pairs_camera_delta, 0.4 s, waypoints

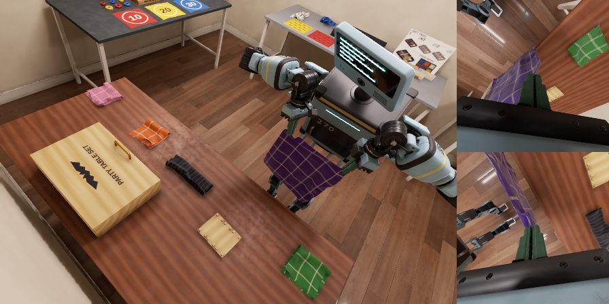R 248 -82 978, -9 77 63, -84 29 -47, 2. L 434 66 908, -35 57 75, -17 74 -65, 2. Base. Camera 1005, 19 -62 -76

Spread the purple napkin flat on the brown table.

R: position x=-13 y=+37 z=+46 rotation rx=+0.1 ry=-0.3 rz=-0.4 grip=+2 | L: position x=-11 y=+37 z=+44 rotation rx=+0.2 ry=-0.4 rz=-0.5 grip=-2 | base forward=+0 left=+0 turn_left=+0.0
